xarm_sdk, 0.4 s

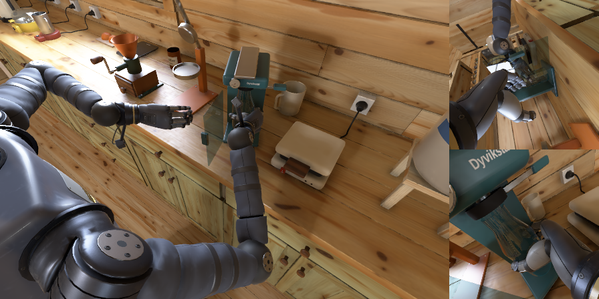R 668 -65 114, 45 79 -42, 87 -49 0, 70, tips 16 2 124, 21 86 125, 4 88 125, -12 91 121, -28 84 110. L 487 75 152, 93 6 -37, -8 100 -2, 67, tips 15 -6 125, 21 -88 126, 4 -88 126, -12 -88 122, -28 -90 109. Camera 116 -396 630, 53 40 -75, 60 -80 0
right.set_servo_cartesian([668.3, -64.7, 114.0, -179.7, -65.0, 60.1])
right.set_gripper_position(621)
right.move_thumb(15.8, 2.2, 124.5)
right.move_index(21.0, 86.4, 125.5)
right.move_middle(4.0, 88.2, 125.1)
right.move_ring(-12.5, 90.6, 121.5)
right.move_little(-27.8, 84.5, 109.6)
left.set_servo_cartesian([486.8, 75.1, 152.2, -176.5, 68.3, -172.2])
left.set_gripper_position(592)
left.move_thumb(14.8, -5.9, 124.6)
left.move_index(21.2, -87.8, 125.9)
left.move_middle(3.9, -87.7, 125.6)
left.move_ring(-12.3, -87.6, 121.6)
left.move_little(-27.5, -89.8, 109.0)

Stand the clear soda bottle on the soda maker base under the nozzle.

right.set_servo_cartesian([669.0, -64.6, 110.1, -179.8, -65.0, 60.1])
right.set_gripper_position(489)
right.move_thumb(16.1, 20.2, 124.5)
right.move_index(20.9, 75.7, 125.3)
right.move_middle(4.1, 81.7, 124.4)
right.move_ring(-12.4, 88.7, 121.6)
right.move_little(-27.8, 84.3, 109.6)
left.set_servo_cartesian([491.7, 78.9, 120.5, -179.4, 72.6, -177.0])
left.set_gripper_position(590)
left.move_thumb(14.9, -5.5, 124.6)
left.move_index(21.1, -88.0, 125.9)
left.move_middle(3.9, -87.9, 125.5)
left.move_ring(-12.3, -87.8, 121.6)
left.move_little(-27.3, -89.4, 108.7)
